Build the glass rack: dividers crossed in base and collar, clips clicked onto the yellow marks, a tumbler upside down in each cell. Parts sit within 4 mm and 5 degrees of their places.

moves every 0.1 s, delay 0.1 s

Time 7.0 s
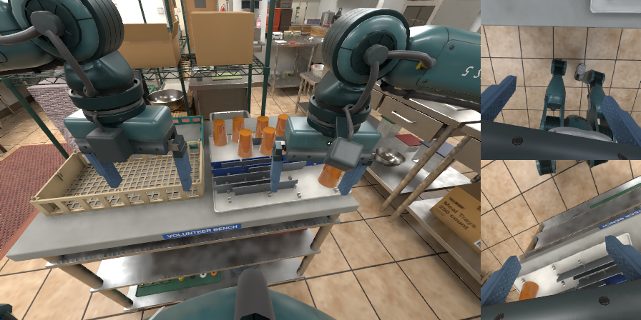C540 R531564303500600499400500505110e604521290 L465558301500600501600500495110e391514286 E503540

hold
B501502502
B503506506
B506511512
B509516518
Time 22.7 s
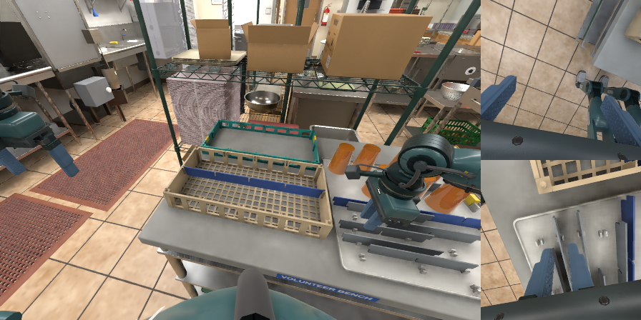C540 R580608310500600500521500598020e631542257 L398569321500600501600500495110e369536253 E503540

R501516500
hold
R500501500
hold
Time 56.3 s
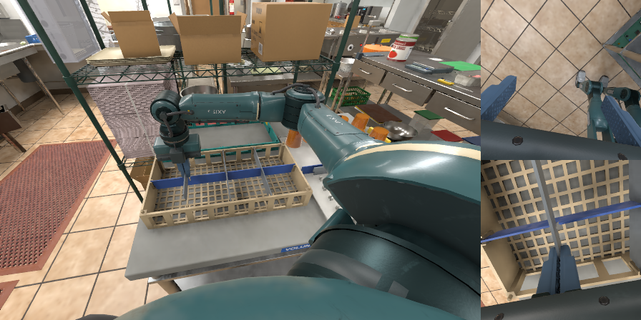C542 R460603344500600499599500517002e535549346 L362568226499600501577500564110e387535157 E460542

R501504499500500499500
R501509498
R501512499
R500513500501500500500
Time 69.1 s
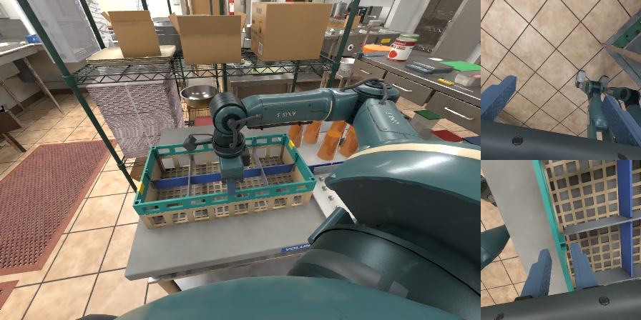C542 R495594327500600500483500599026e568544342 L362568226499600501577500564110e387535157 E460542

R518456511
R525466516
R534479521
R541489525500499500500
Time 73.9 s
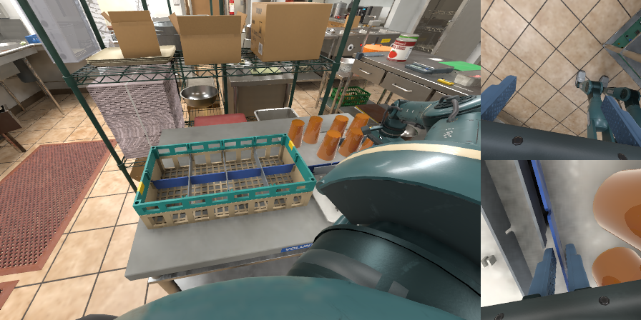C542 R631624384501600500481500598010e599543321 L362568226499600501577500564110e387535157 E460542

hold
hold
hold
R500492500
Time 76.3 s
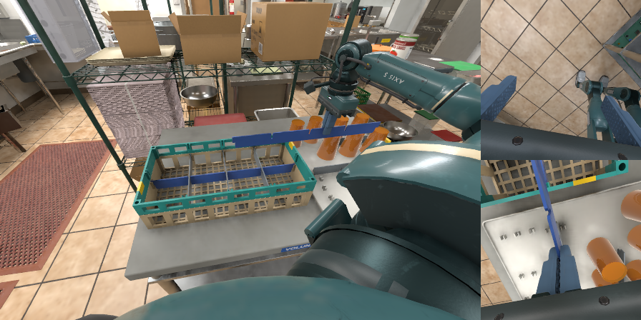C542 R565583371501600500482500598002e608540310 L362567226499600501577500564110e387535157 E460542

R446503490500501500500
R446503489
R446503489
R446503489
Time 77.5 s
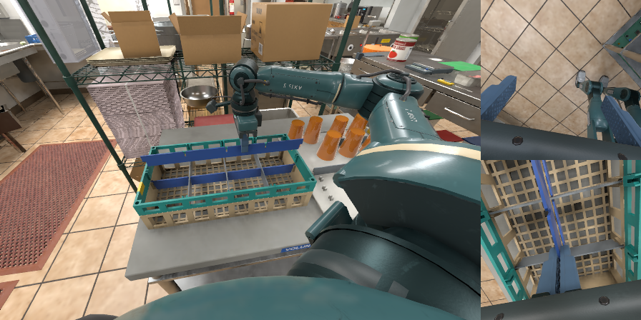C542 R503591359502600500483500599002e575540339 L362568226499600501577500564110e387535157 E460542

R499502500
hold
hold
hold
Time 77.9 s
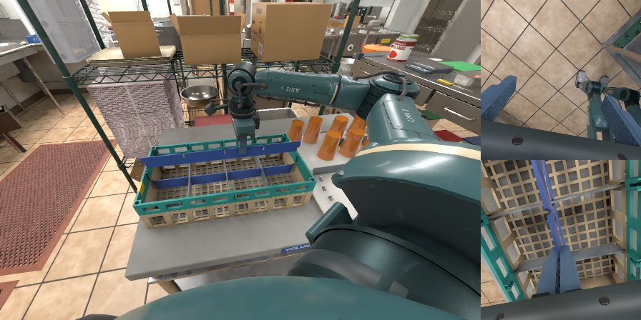C542 R503592358501600500483500599002e574540339 L362568226499600501577500564110e387535157 E460542

R500504500499500500500
R500509500
R500512500
R500512500
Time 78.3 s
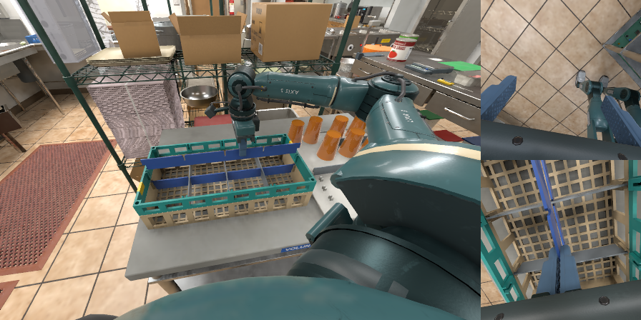C542 R503595359502600499483501599002e574541339 L362568226499600501577500564110e387535157 E460542

R500511500
R500510500
R500506500
hold
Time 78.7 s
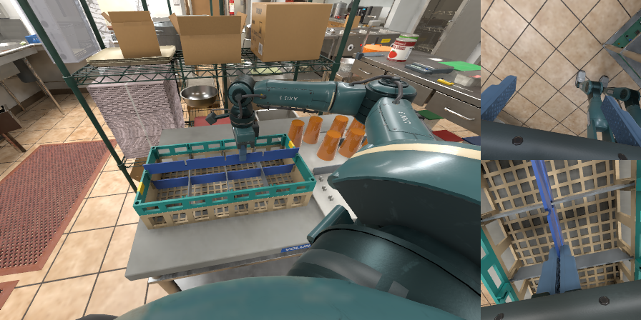C542 R503599358502600499483501599002e574542339 L362568226499600501577500564110e387535157 E460542

hold
R499503500
R499507500
R499510500
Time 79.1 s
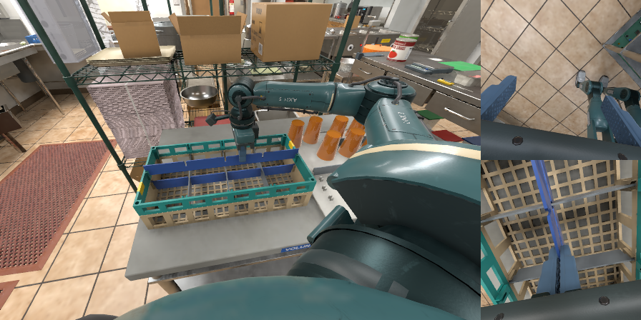C542 R502600359501600499483501599002e574543339 L362568226499600501577500564110e387535157 E460542

R500511500
R500511500
R500510500
R500506500
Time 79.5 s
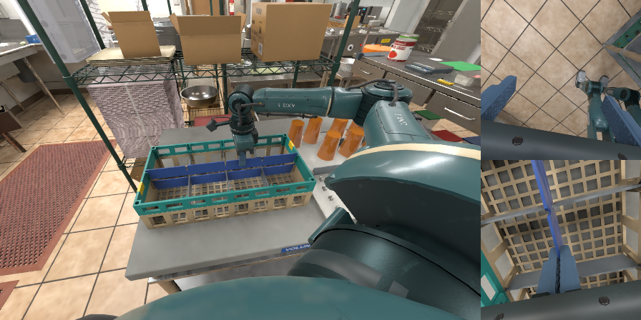C542 R502605358501600499483501599002e574544339 L362568226499600501577500564110e387535157 E460542

hold
R501502500500501500500
hold
hold
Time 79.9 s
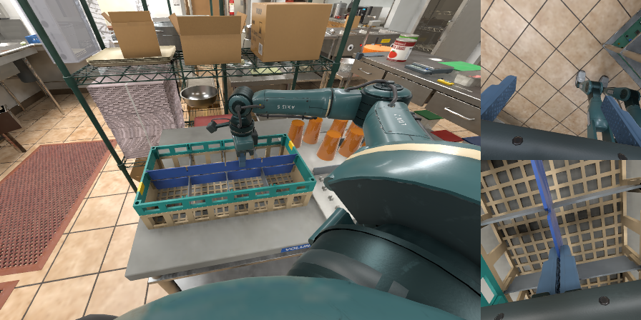C542 R502606359501600499483501599002e574544339 L362568226499600501577500564110e387535157 E460542

R500502500500500500513
hold
hold
hold
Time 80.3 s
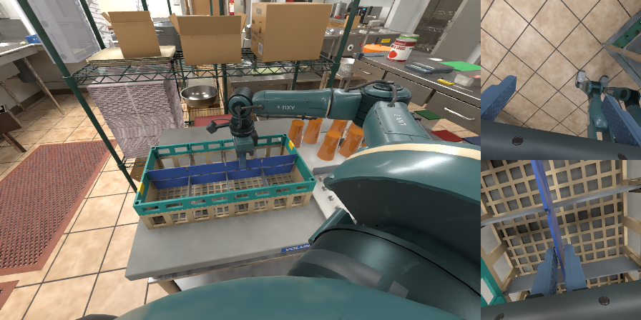C542 R502606358501600499483501599015e574544339 L362568226499600501577500564110e387535157 E460542

R501498500
R501492500
R501484500
R504472500
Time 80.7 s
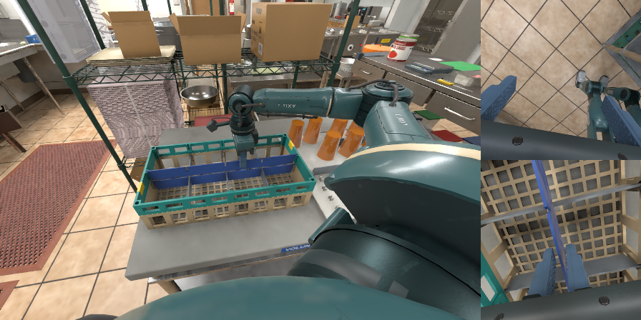C542 R503604359501600499483501599015e574544339 L362568226499600501577500564110e387535157 E460542

R509463500500500500505
R518461501
R529465503
R541475504
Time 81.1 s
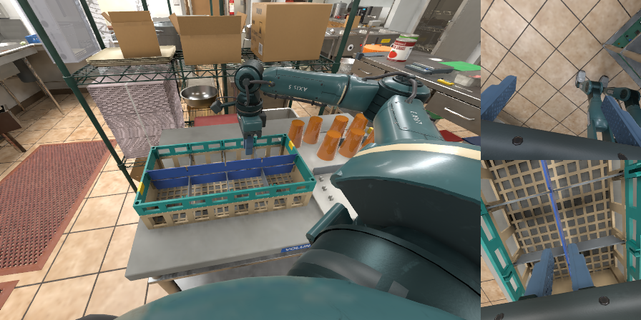C542 R508589359501600500483501599020e578541338 L362568226499600501577500564110e387535157 E460542

R549486504
R553495504
R555501504500500500500
R555505504
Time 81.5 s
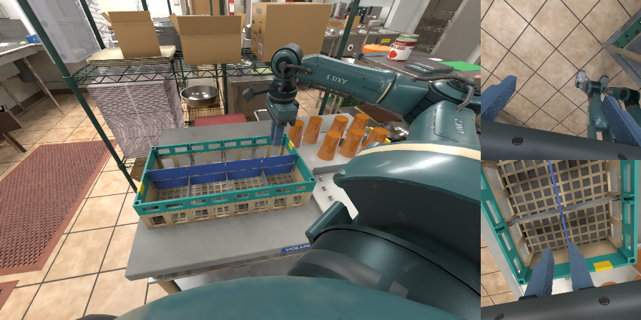C542 R530583361501600500483501599020e593539327 L362568226499600501577500564110e387535157 E460542

R555505505e530503467
R556505505e526504468
R555505505e522503469
R555505504e519502471
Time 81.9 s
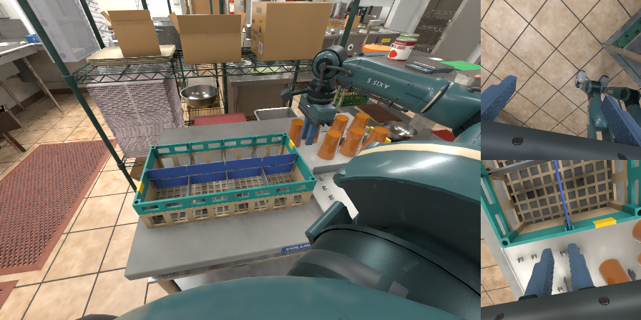C542 R554585363500600500483501599020e606540313 L362567226499600501577500564110e387535157 E460542

R556505504e516502472
R556504504e512502475
R555504505500499500500e509502479
R555505505e507502482 Le499501500
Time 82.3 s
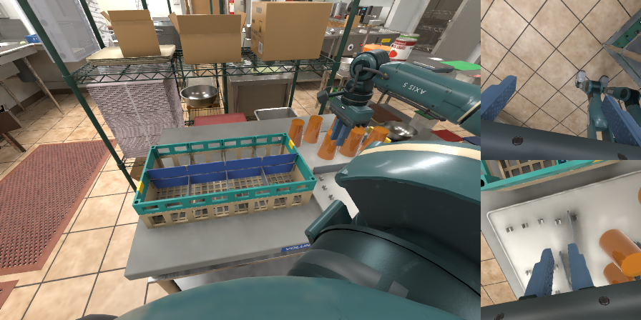C542 R578586365500600499483501599020e612540301 L362567226499600501577500564110e387535157 E460542

R555505504e506500484
R555505504e504499488
R555505504e502501494
R554508504e501501497
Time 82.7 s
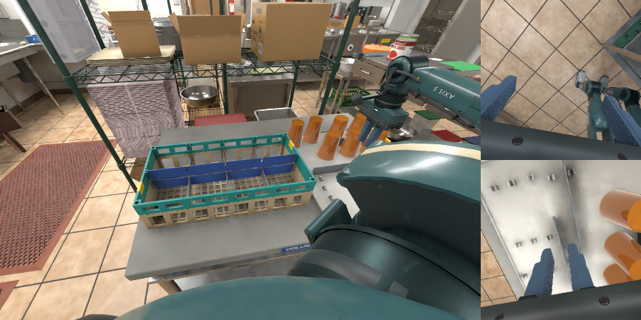C542 R602589367500600499482501598020e615541294 L362568226499600501577500564110e387535157 E460542

R552512504e500499500
R549520504e498502504
R541528504
R528534504
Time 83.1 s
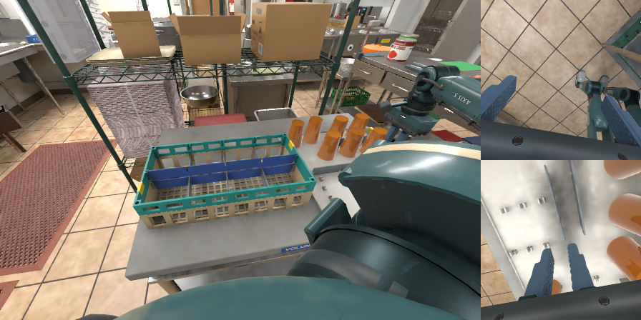C542 R624597368499600499482501598020e615542294 L362568226500600501577500564110e387536157 E460542

R517536502
R507529501
R502520501
R500510501
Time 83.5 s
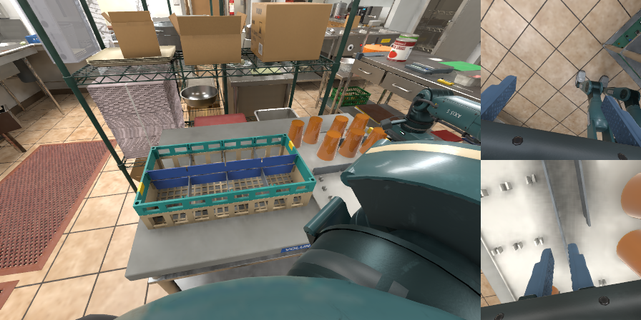C542 R631610369500600499482501598020e614544297 L362568226500600501577500564110e387536157 E460542

hold
hold
R500500500
R500501500
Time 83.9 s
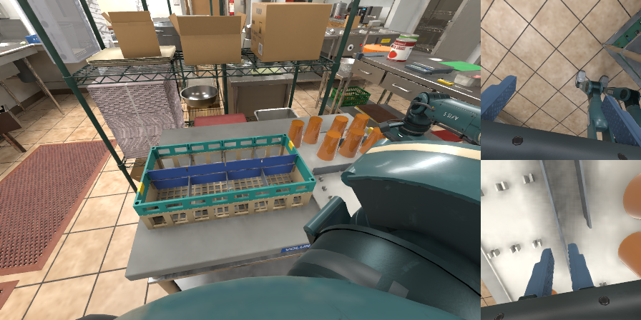C542 R631612369500600500482500598020e614544298 L362568226500600501577500564110e387535157 E460542

R499508500500499500500
R498515502
R499519502500499500500e498506505
R500521501e498507503 Le500499500
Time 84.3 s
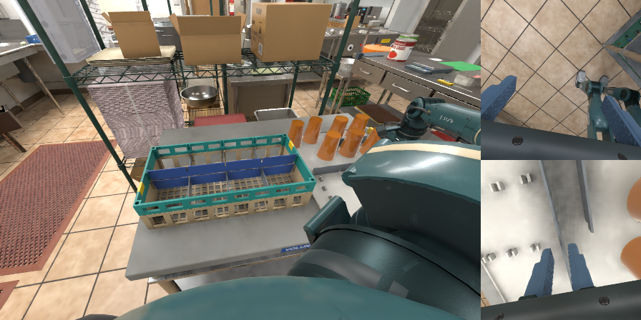C542 R631616370500600500481500598020e613544299 L362568226500600501577500564110e387535157 E460542

R500520500
R500516500
R500509500
hold
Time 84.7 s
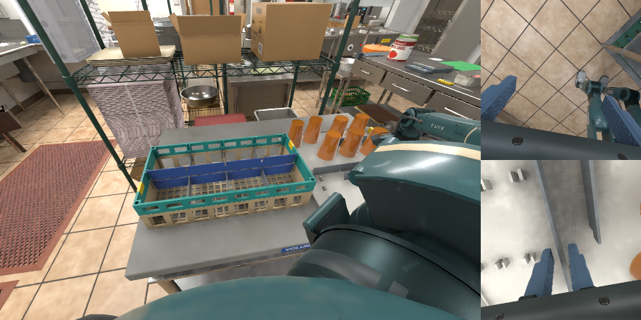C542 R631624370500600499481501598020e612546301 L362568226499600501577500564110e387535157 E460542

R500500500
R500500500501500500480
hold
R500500500500500500500
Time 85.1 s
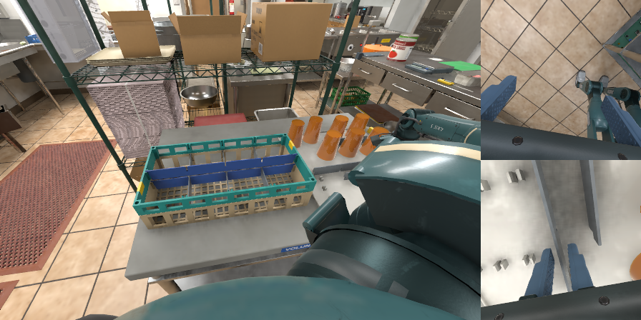C542 R631624370500600500481500598015e612546301 L362568226499600501577500564110e387535157 E460542

hold
R500500500
hold
hold
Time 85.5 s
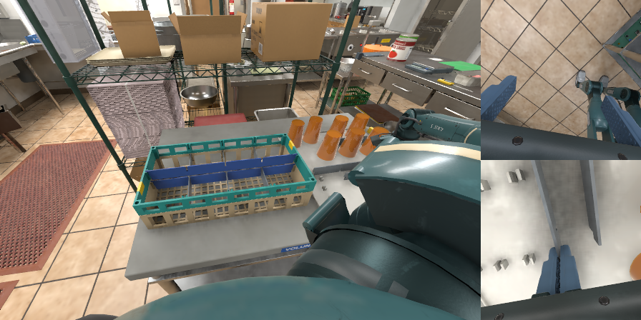C542 R631624370500600500481500598002e612546301 L362568226499600501577500564110e387535157 E460542

hold
R500493500
R500483500
R499472499
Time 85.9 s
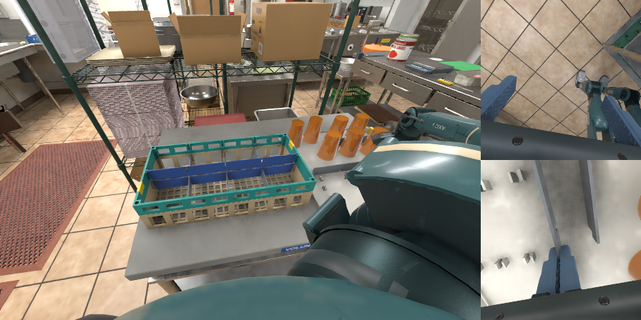C542 R631622370500600500481500598002e612546300 L362568226499600501577500564110e387535157 E460542

R496463499
R488455498e505494489
R479453497500501500500e505496488
R469459495500507500500e505495489
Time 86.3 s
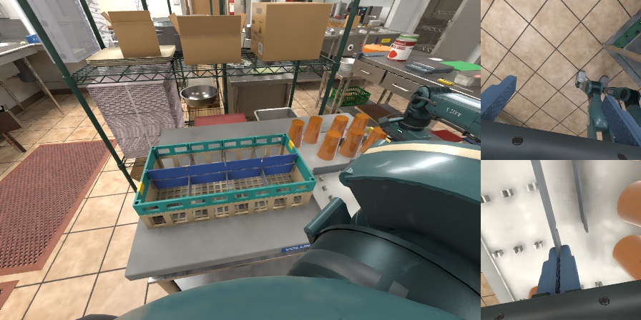C542 R627605369500600501481499598002e614543296 L362568226499600501577500564110e387535157 E460542

R460468493499514500500e503496490
R452478493499516501500e502498493
R448487493500516501500e501499496
R446493492500515501500e500501500
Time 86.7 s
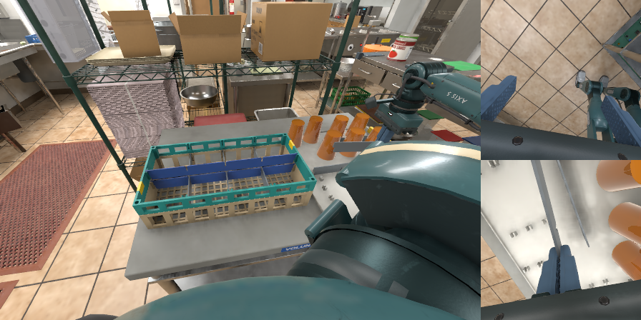C542 R609592366501600500500500600002e616541292 L362567226499600501577500564110e387535157 E460542

R444494492500515501500e498502506
R444494492500515501500e497500510
R445495492500515501500e496499512
R444495491499515501500e494500517
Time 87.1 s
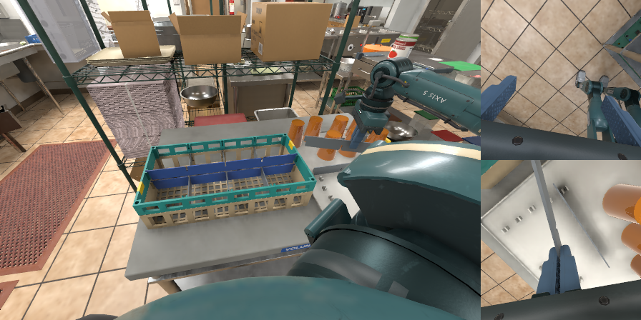C542 R585589363501600501523499597002e615541293 L362568226499600501577500564110e387535157 E460542

R445495492499515501500e491500522
R445495492500515500500
R445495492500515500500
R446494492500515501500
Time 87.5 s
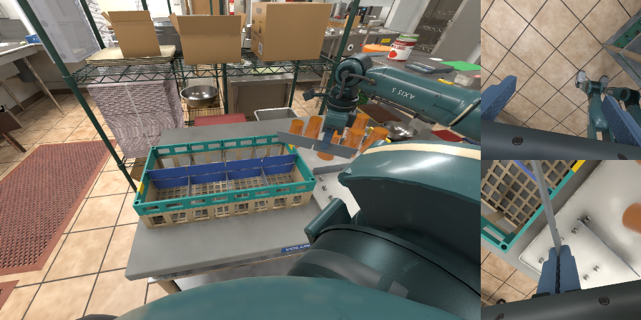C542 R561587359501600500544499590002e612541302 L362567226499600501577500564110e387535157 E460542

R445494492500515501500
R446495491500514501500
R445495492500515501500
R444494492500515500500
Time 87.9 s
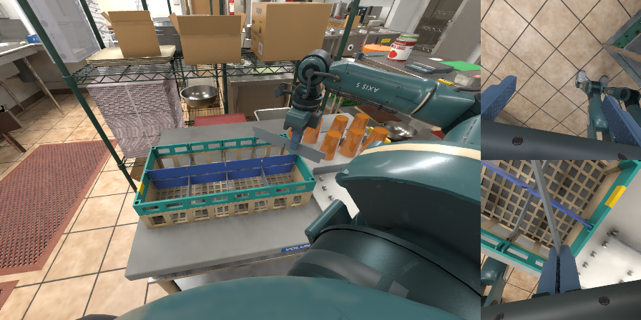C542 R537585355501600500562499578002e603540316 L362568226499600501577500564110e387535157 E460542

R446494492500515500500
R445494491500515501500e460495532
R446494491499515501500e457494530
R445494492500515501500e453494528
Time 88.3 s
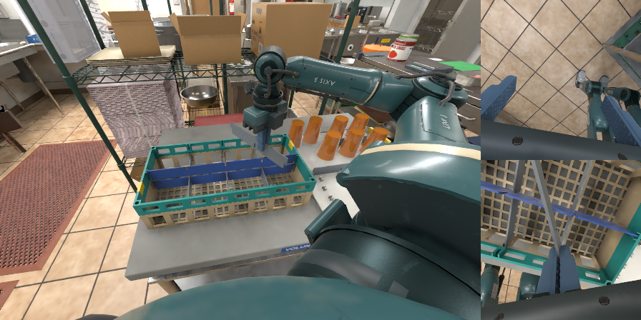C542 R514583351501600500578499563002e587539331 L362568226499600501577500564110e387535157 E460542

R445495492500515500500e450495525
R445494491500515500500e451492520
R446495491500515501500e449493516 Le500500500
R446496492500514501500
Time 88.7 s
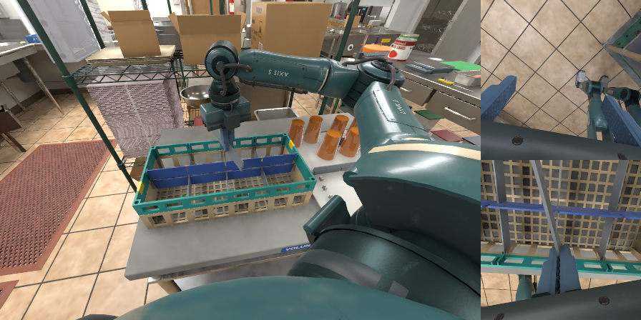C542 R490579347502600500590499544002e566535342 L362567226499600501577500564110e387534157 E460542

R447500492500514500500
R452506493500514500500
R458512493500513501500
R471519495500509501500
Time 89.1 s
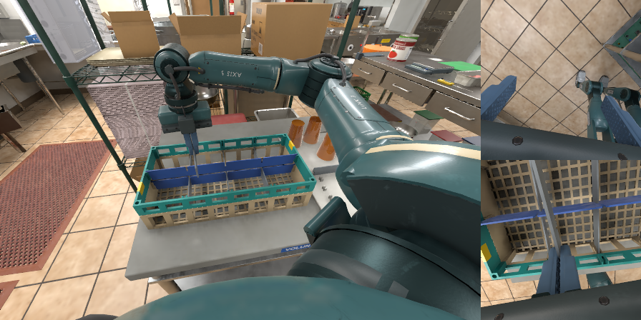C542 R468581344502600499597498524002e543535346 L362568226499600501577500564110e387535157 E460542

R481523497501505500500
R490522499
R496518500
R500510500
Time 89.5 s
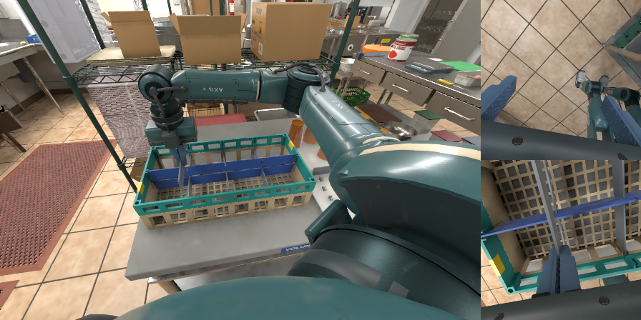C542 R460590343502600500599498517002e534538346 L362568226499600501577500564110e387535157 E460542

R501503500
hold
hold
R500504502499500501500
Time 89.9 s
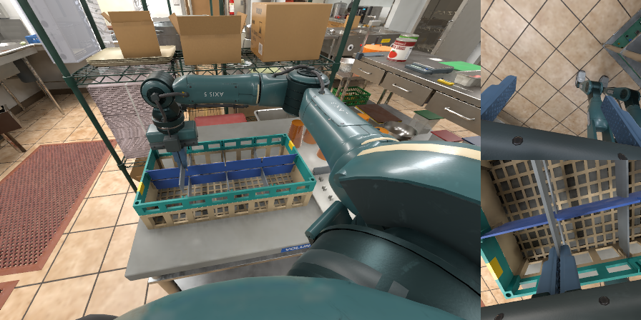C542 R460592343502600500598499517002e534540346 L362568226499600501577500564110e387535157 E460542

R500509503
R500511503
R500512501
R500512500
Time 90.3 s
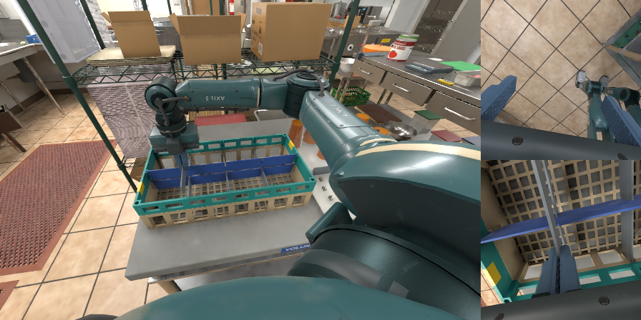C542 R460596344501600499599500517002e535541346 L362568226499600501577500564110e387535157 E460542

R500510500
R500506500
hold
hold
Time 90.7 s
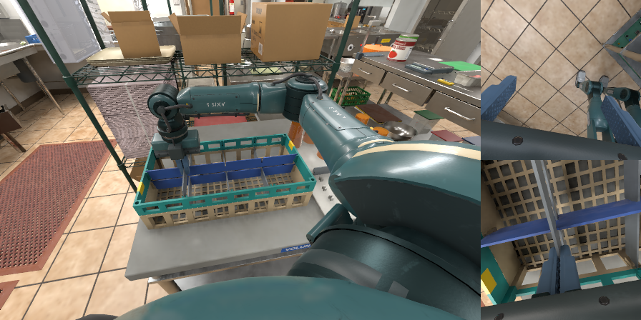C542 R460600344501600499599500517002e535543346 L362568226499600501577500564110e387535157 E460542

hold
R500503500
R501507500
R501510499
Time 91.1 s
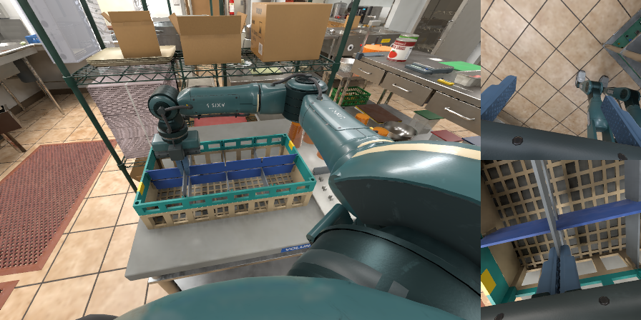C542 R460600344501600499599499517002e535543346 L362568226499600501577500564110e387535157 E460542

R500511500
R500511500
R500510500
R500507500
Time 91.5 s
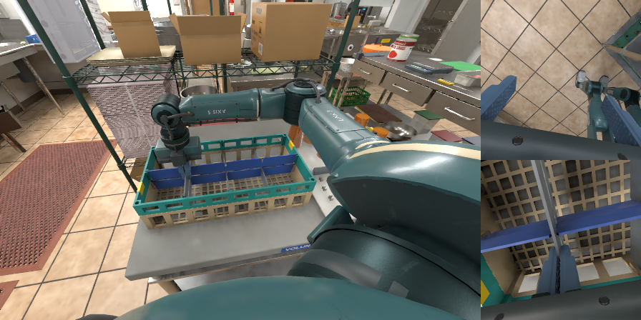C542 R461605344501600499599499517002e535545346 L362568226499600501577500564110e387535157 E460542

hold
hold
hold
R500502500499500500513
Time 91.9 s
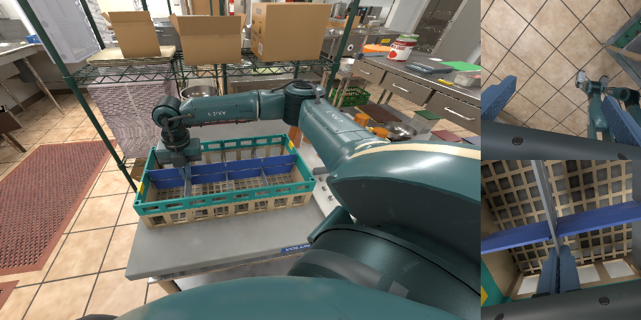C542 R460606344501600499598500517002e535546346 L362568226499600501577500564110e387535157 E460542

hold
hold
hold
R500495500
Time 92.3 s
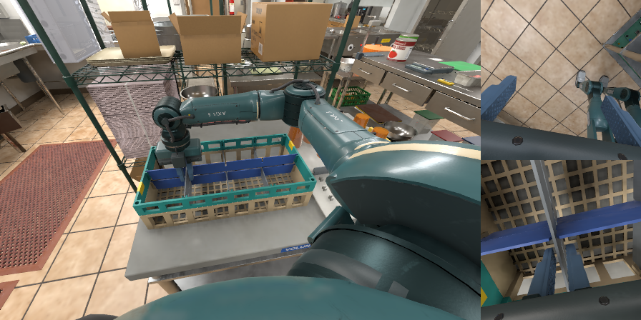C542 R461606344500600498598500517015e535546346 L362568226499600501577500564110e387535157 E460542

R500488500
R501478500
R502467500e502482501
R507459501
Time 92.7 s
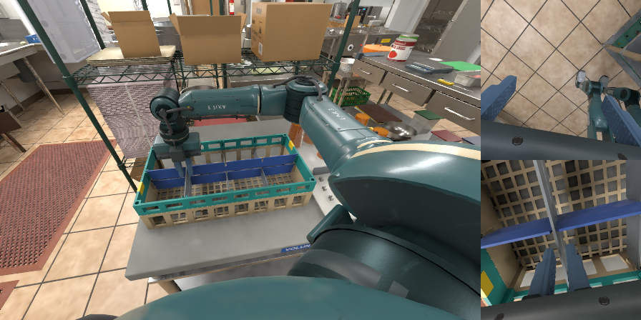C542 R461599344500600498599500517015e535544346 L362568226499600501577500564110e387535157 E460542

R514458503
R519465505500498500505
R522474505500494500500
R528484506500489499500
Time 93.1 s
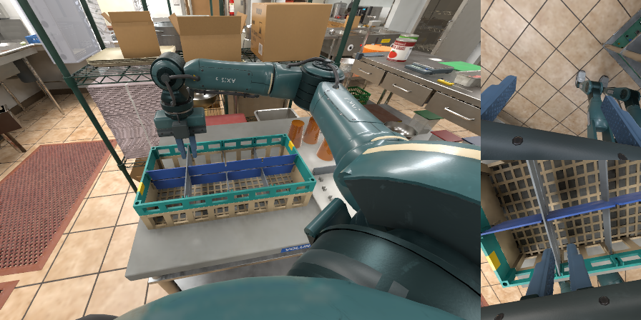C542 R467583345500600499598500519020e541536346 L362568226499600501577500564110e387535157 E460542

R537489508500485500500
R546494510500483500500
R551500512500482500500
R552505512500482500500
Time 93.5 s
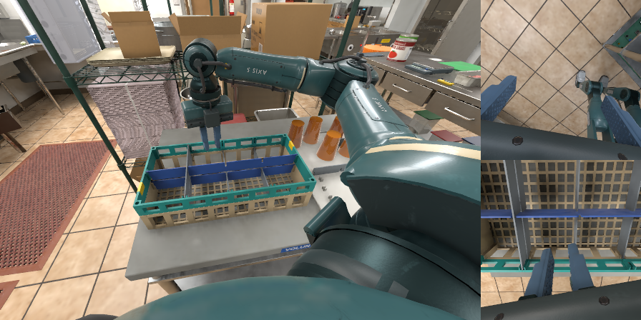C542 R484579349500600499591500542020e555535345 L362568226499600501577500564110e387535156 E460542

R553506512500483500500
R554506512500483499500
R554506512501483499500
R554506512501483500500
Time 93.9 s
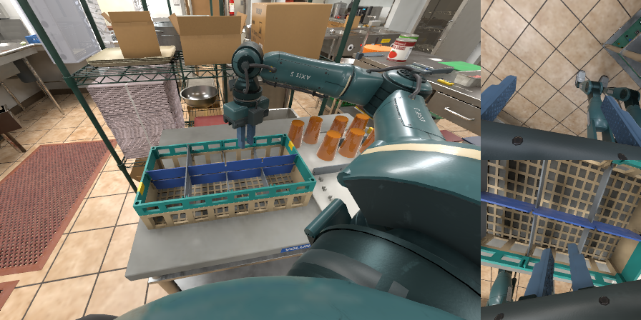C542 R508582354500600499577500564020e577538338 L362568226500600501577500564110e387535156 E460542

R553506512500483500500
R553507512500483499500
R554506513500482499500
R554506513500482500500
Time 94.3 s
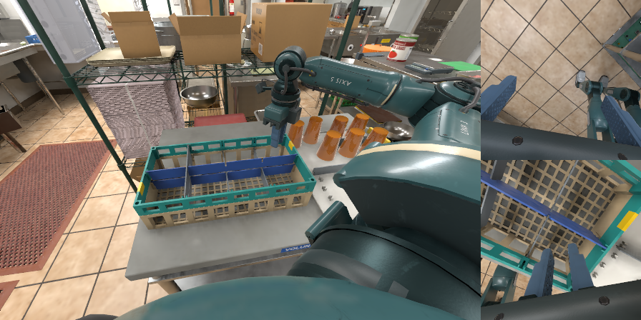C542 R531584359500600499558500581020e594540326 L362568226499600501577500564110e387535156 E460542

R554506512500483500500e526503471
R554506512500483500500e522504472
R554506512500482500500e518504475
R554506512501482499500e515502477
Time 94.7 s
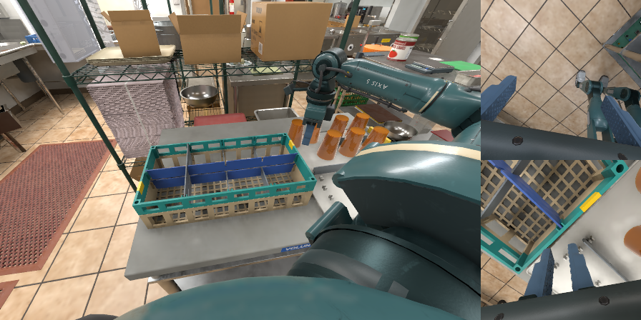C542 R555586365500600499536501593020e605540313 L362567226499600501577500564110e387535157 E460542

R554506512501483499500e513501480
R553506512500483500500e510500484
R554507512500483500500e508500487
R552510511500482499500e506501490
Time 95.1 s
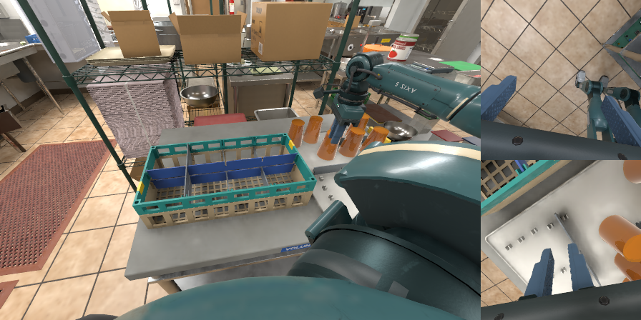C542 R578589370499600499510501599020e611540304 L362567226499600501577500564110e387535157 E460542

R548515511501482499500e504501494
R542520510501484500500e502500497
R533523507500487500500e500501500 Le499500500
R523527505500492499500e499501501
